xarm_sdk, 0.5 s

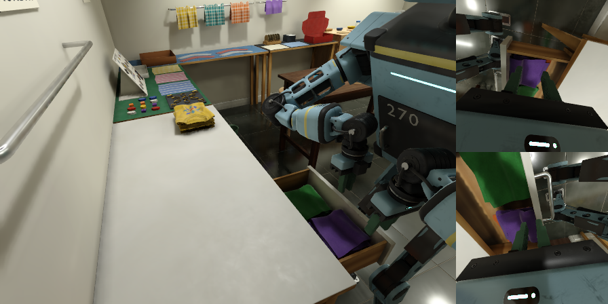R 222 -63 814, 2 8 -100, -100 -1 -2, 18. L 275 104 841, 8 -10 -99, 100 0 8, 40. Base. Camera 730 351 1349, -24 -79 -56, -95 32 -5
right.set_servo_cartesian([222.0, -63.2, 814.0, -178.8, 4.4, -89.5])
right.set_gripper_position(136)
left.set_servo_cartesian([275.4, 103.7, 841.2, 175.5, 6.0, 89.6])
left.set_gripper_position(306)
base.move(0.0, 0.0, 0.0)

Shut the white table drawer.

right.set_servo_cartesian([176.4, -69.1, 788.4, -180.0, 1.1, -89.6])
right.set_gripper_position(74)
left.set_servo_cartesian([291.2, 134.7, 861.5, 174.9, 4.0, 90.1])
left.set_gripper_position(376)
base.move(0.2, 0.0, 0.0)
